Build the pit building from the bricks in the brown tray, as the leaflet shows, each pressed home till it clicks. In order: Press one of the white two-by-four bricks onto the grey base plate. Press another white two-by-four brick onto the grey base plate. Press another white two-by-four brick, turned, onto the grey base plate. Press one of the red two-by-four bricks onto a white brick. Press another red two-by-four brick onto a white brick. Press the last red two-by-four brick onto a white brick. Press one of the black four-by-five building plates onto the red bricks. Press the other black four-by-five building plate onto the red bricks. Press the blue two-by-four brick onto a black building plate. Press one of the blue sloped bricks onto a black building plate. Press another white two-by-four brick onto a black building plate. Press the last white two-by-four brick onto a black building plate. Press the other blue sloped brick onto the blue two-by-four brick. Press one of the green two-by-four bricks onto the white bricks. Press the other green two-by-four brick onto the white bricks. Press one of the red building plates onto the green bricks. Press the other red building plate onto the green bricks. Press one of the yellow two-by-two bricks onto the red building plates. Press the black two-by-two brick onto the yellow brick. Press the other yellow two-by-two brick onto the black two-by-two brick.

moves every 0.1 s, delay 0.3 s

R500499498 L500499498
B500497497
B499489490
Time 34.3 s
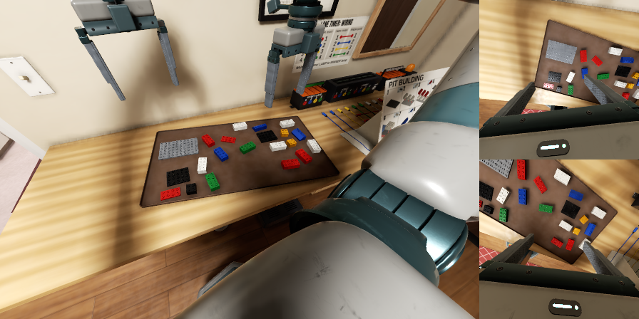C549 R532565370500600500581500559128e610500336 L437553358500600500581500559128e400500282 E464549

B497479481
B495469471
B493459462
B491451455
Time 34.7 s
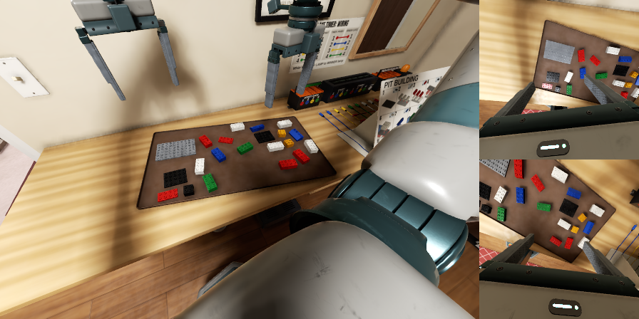C549 R532565370501600500581500559128e612500337 L438553358501600500581499559128e402501283 E464549

B490446450
B490443447
B490442445
B489442445
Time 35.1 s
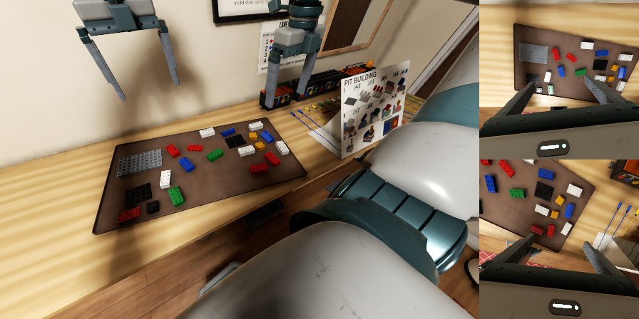C549 R532565370500600500581500559128e606501337 L438553358500600500581500559128e397500279 E464549

B489444447
B491448452
B492455457
R497498498 B494463465
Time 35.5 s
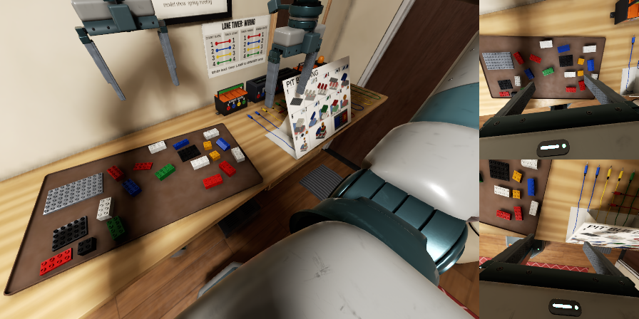C549 R532565370500600499581500559128e605500336 L437553358500600499581500559128e396500278 E464549

B496472474
B498482483
hold
hold
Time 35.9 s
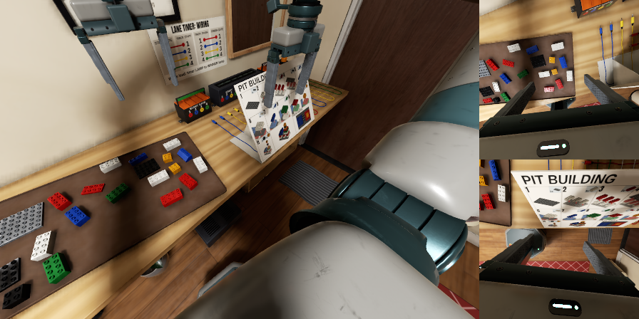C549 R531565370500600499581501559128e606500336 L436552358500600499581501559128e396500280 E464549

hold
hold
hold
hold
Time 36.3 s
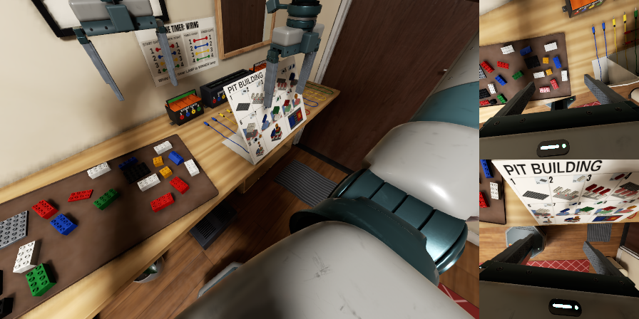C549 R531565370500600500581500559128e609500337 L436553358500600500581500559128e400500282 E464549

hold
hold
hold
L500499498 E507500
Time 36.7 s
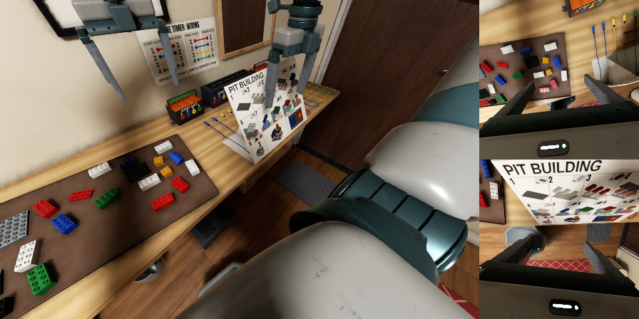C549 R532565370500600499581500559128e609500336 L437553358500600500581500559128e400500282 E464549

E529498
E560497
E594495
E621493
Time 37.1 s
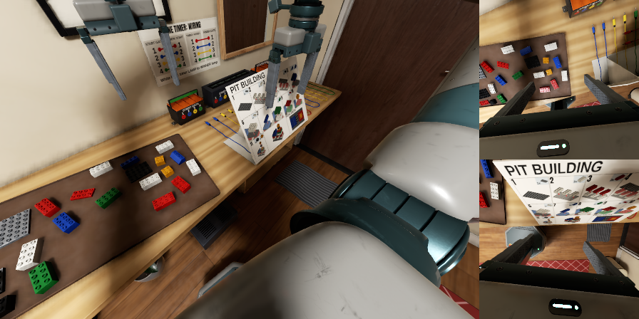C549 R534565370500600500582500558128e611500335 L439553359500600500582500558128e401500284 E465549

E637492
E639492
E628493
E604495
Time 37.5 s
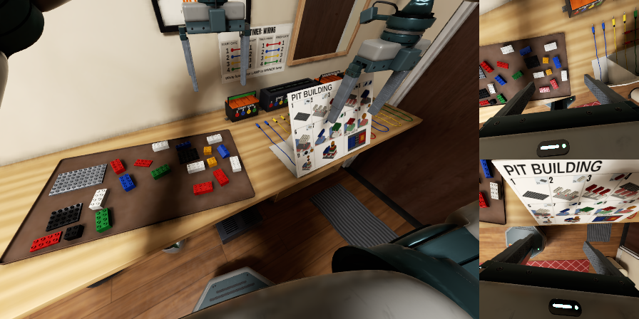C547 R592565337500600500599500514128e645501271 L503553371500600500599500514128e435501322 E492547

E569496
R499499499
hold
hold
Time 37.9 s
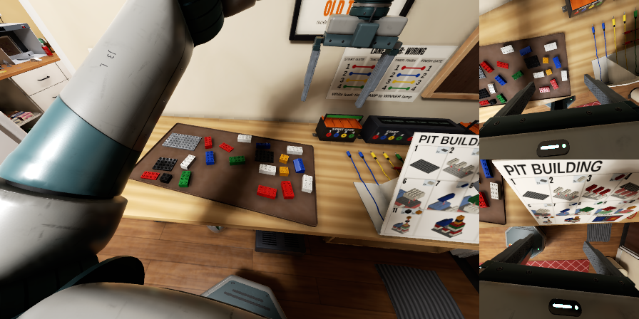C546 R628566285500600500595500469128e646501202 L563553354500600500595500469128e480501340 E518546

hold
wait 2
L498501499500500500460
L498511495500500500460
L497524490500501499460
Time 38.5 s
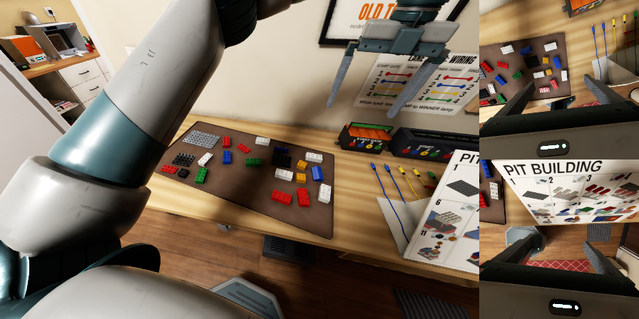C546 R632566274500600500592500461128e643501189 L573554348500600500592500461128e489501341 E523546

L496541485500501499460
L496554483500501499472e495521515
L496562481500501500500e498525515
L496566480e501527514
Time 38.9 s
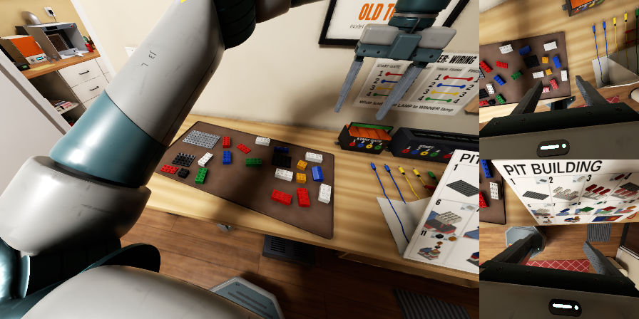C545 R632566274500600500592500461128e643501189 L573557347500600500592500461070e489503342 E523546

L496567479500501500500e502530513
L495568480e504532512
L495568480500502500500e506534511
L496567481e508533509
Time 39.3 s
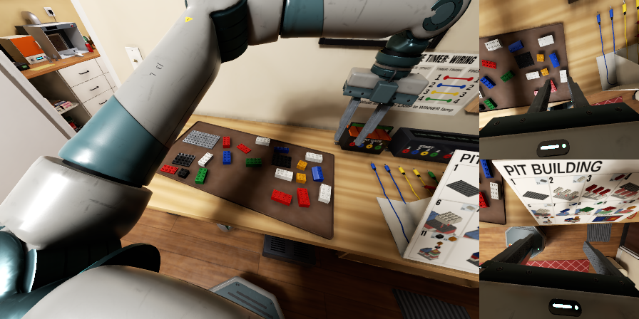C546 R632566274500600500592500461128e643501189 L572576341500600500592500460042e487510347 E523546

L496563482e509532507
L497557485e507530506
L497545488e507526504
L498533492e505520503
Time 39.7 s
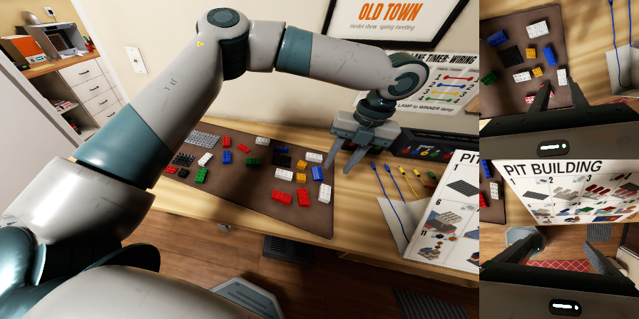C546 R632566274500600500592500461128e643501189 L571602334500600500591500458042e489523352 E523546

L498519495e504511501
hold
hold
hold
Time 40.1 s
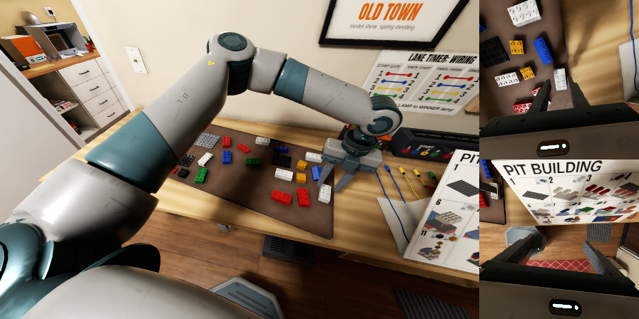C546 R632566274500600500592500461128e643501189 L571617331500600500591500458042e491529353 E523546

hold
L499499500
hold
L498498500
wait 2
L500500500500501499500
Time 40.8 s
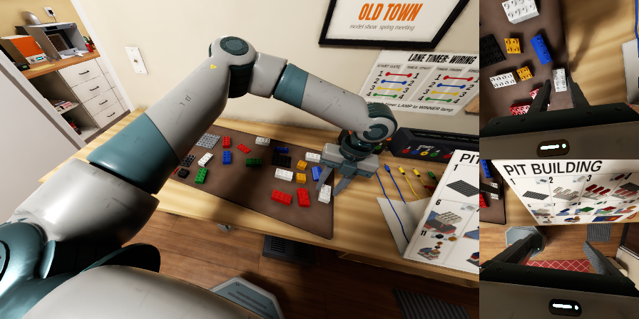C546 R632566274500600500592500461128e643501189 L570619330500600500591500458042e491530353 E523546

L501502500
L501506500
L500509500
L499509499
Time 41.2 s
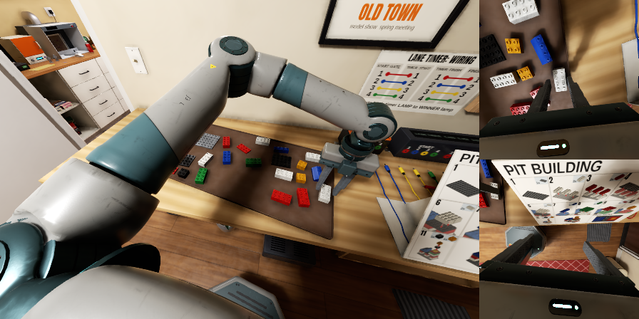C546 R632566274500600500592500461128e643501189 L570619330500600500591500458042e491530353 E523546

L499508499
hold
hold
hold
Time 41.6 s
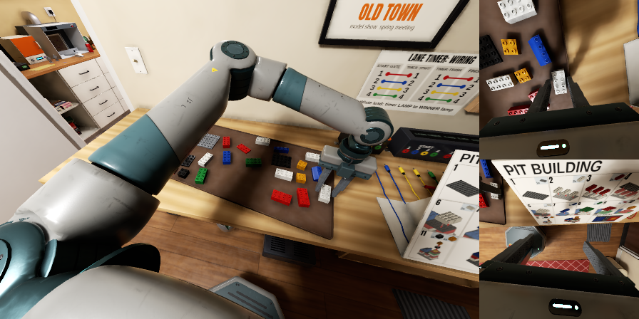C546 R632566274500600500592500461128e643501189 L571621331500600500590500457042e491531353 E523546

L499499500500500500460
L499499500500500500460
L498499499500500500469
hold
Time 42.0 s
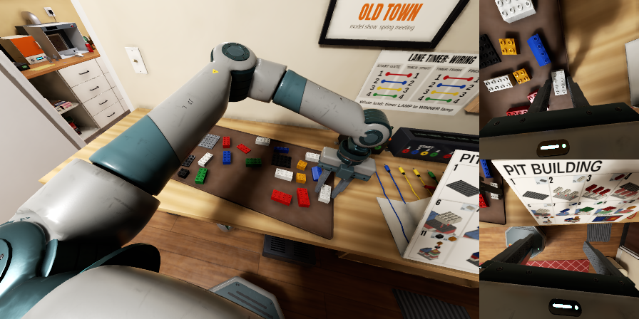C546 R632566274500600500592500461128e643501189 L571622330501600500590500457031e491532353 E523546

hold
L499499500
hold
hold
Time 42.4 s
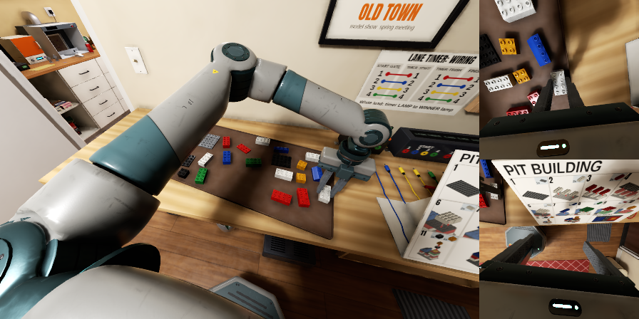C546 R632566274500600500592500461128e643501189 L571622330500600500590500457030e491532353 E523546

hold
L496485501
L490472504
L473466515
L455470526499499500500e453480515
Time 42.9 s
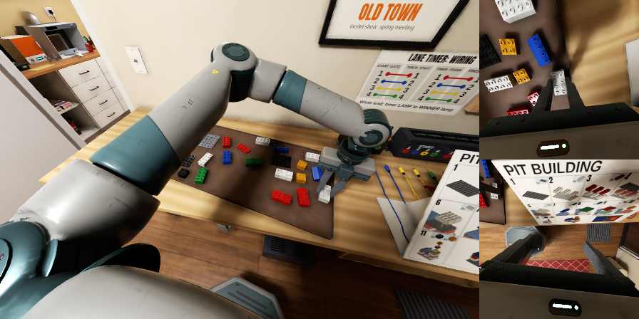C546 R632566274500600500592500461128e643501189 L571622331500600500590500457030e491532353 E523546

L440478536e439486520
L433485540e433490519
L431490540500499501500
L431493540
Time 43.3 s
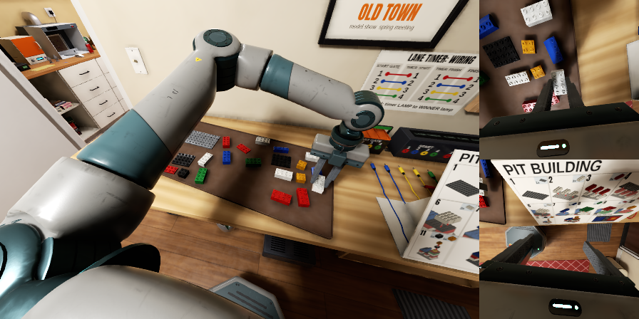C545 R632566274500600500592500461128e643501189 L559612338501600500591499458030e477525358 E523546

L432495540500498501500
L431497541e431504507
L431498541e431504503
L431499541500499500500e432505499
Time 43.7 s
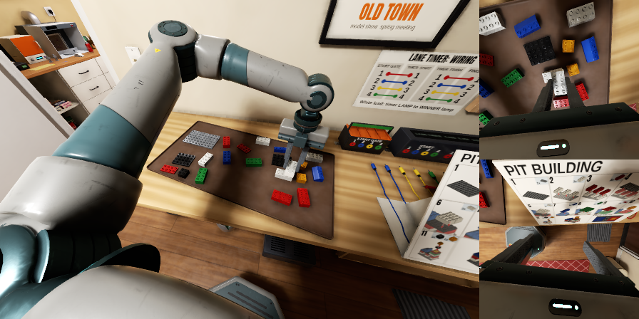C546 R632566274500600500592500461128e643501189 L540609350501600500591499459030e459524362 E523546

L431500541e434508496
L431500541501498501500e436509493
L431501541e440510491
L431502540500498501500e443512489
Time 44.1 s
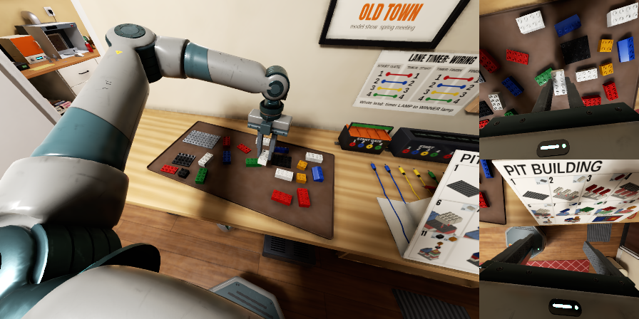C546 R632566273500600500592500461128e644501189 L517609363501600499592499460030e436525363 E523546

L431503541e444511486
L431503541
L431504541501499500500
L431504541501498501500
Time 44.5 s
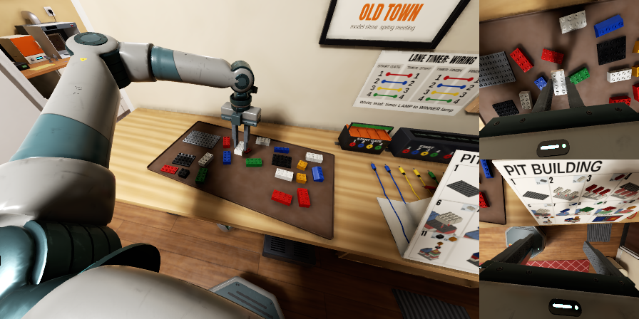C546 R632566273500600500592500461128e644502189 L495610377501600499592499462030e414529360 E523546

L432505540e462512484
L432506540e468510485
L432507540501499501500e472510486
L433508540501499500500e476511488
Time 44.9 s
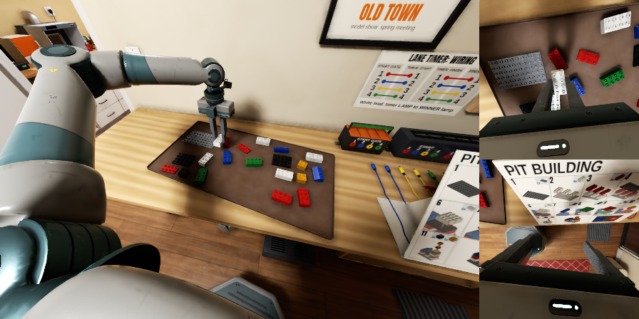C546 R632566273500600500592500461128e644502189 L470611393501600499593499463030e394534353 E523546

L436510538501498500500e480513490
L441511535e486511493
L453513527
L467512520
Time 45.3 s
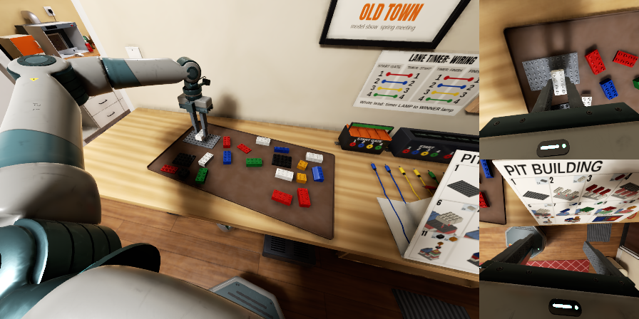C546 R632566274500600500592500461128e644502189 L448614406501600499593499464030e385538348 E523546

L482508511
L492504504
hold
hold
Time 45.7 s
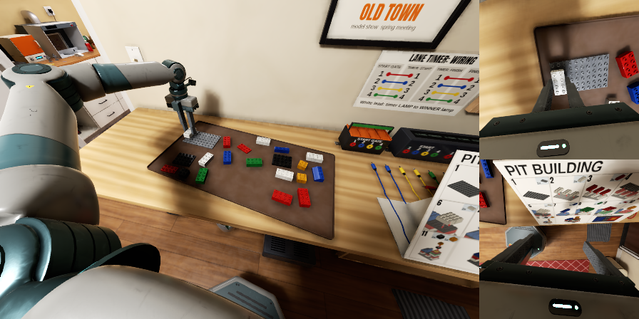C546 R633566274500600500592500461128e644501189 L435618414501600500594499465030e382541347 E523546

L500499499
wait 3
L501499499
hold
hold
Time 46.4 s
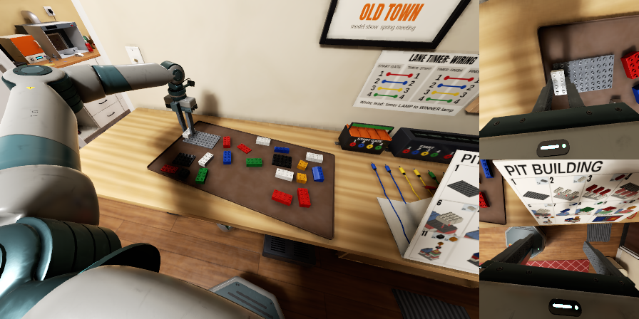C546 R632566274500600500592500461128e644501189 L434619414501600500594499465030e382541347 E523546

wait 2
L502499497
L504499496500499501500
L504499496
L502500498
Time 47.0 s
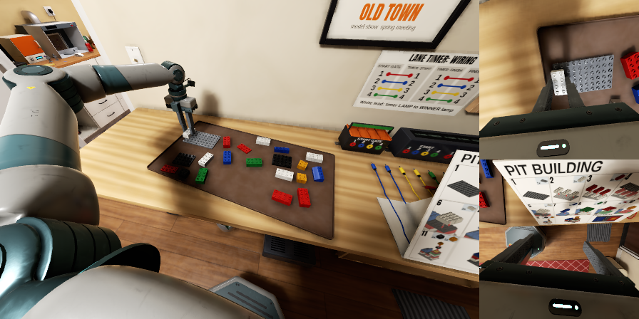C546 R632566274500600500592500461128e644501189 L434619414501600500594499465030e382541347 E523546

L501501499
L500503499
L500505499
L499507499
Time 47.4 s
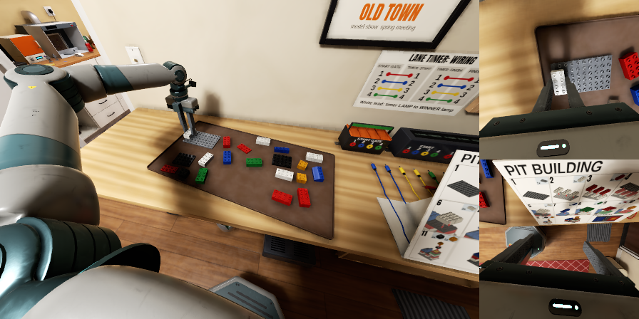C546 R632566274500600500592500461128e644501189 L435619414500600500594500466030e383541347 E523546

L499512499
L499516499
L499517499
hold
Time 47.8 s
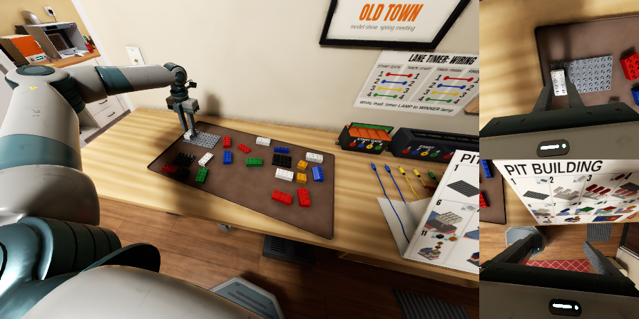C545 R632566274500600500592500461128e644501190 L436620414500600500594500466030e383541348 E523546

hold
hold
L499510499
L499503499
L498501499
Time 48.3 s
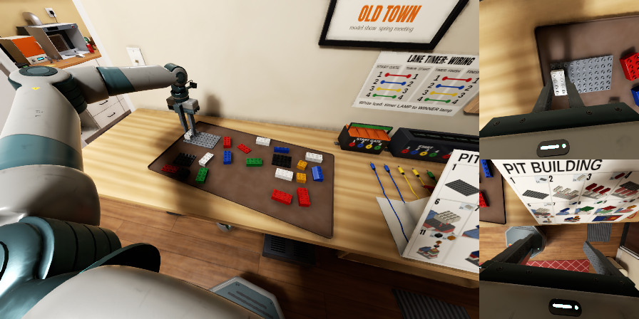C545 R633566274500600500592500461128e644501191 L436620415500600501594501466030e383542349 E523546

hold
L498501499
hold
hold
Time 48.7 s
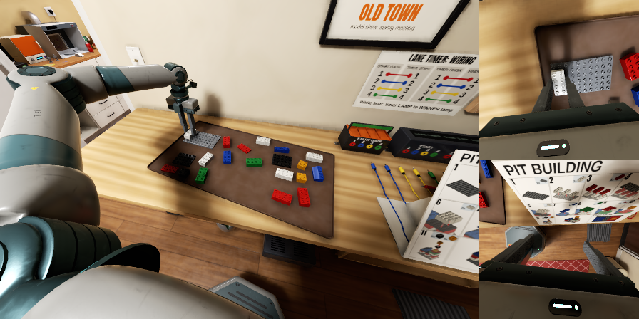C545 R633566274500600500592500461128e644501190 L436620414499600500594501466030e383542348 E523546

L498503499
L498505499
L499507499
L498512499e503501502
L498516498
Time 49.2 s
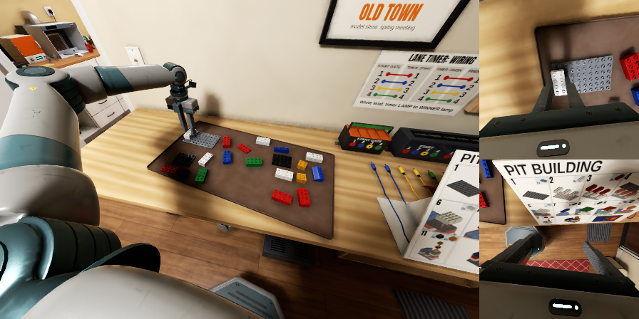C545 R632566274500600500592500461128e644501189 L435620414500600500594500466030e382542348 E523546

L498517498
hold
hold
hold
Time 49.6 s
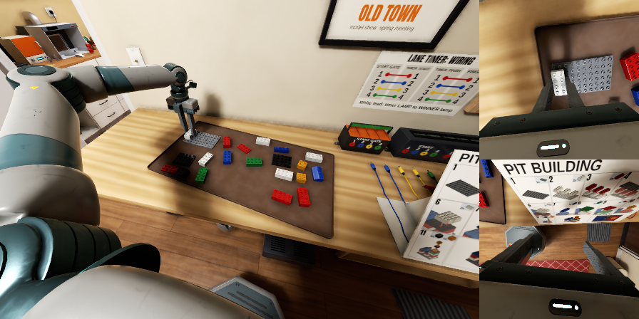C545 R633566274500600500592500461128e644501190 L435620415500600501594501466030e383541349 E523546

L498508498
L498500498
L498497498
L498495498
hold
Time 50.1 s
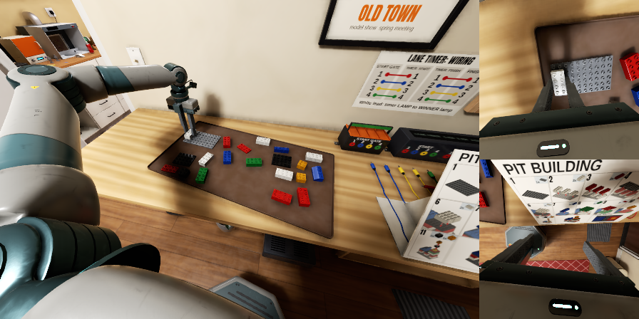C545 R633566274500600500592500461128e644501190 L435620415500600501594501466030e383541348 E523546

L499495498
hold
hold
hold
